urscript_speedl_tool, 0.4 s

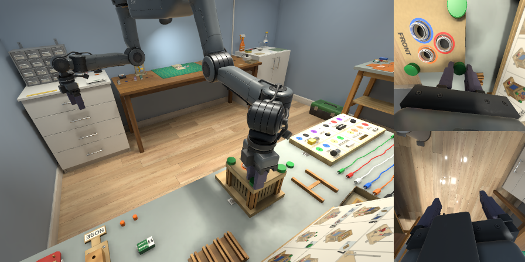R -653 392 914, 0 100 0, -76 0 65, 94. L 146 425 380, 0 100 0, 29 0 -96, 28. Base. Camera 565, -3 54 84, 100 5 0

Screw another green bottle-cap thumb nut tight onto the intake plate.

speedl(in_tool([0.000, 0.000, 0.000, 0.00, 0.00, 0.00]), a=5) # right
rq_move(0) # right
speedl(in_tool([0.002, -0.001, 0.000, 0.01, -0.01, 2.25]), a=5) # left
rq_move(203) # left
set_base([0.000, 0.000, 0.000])
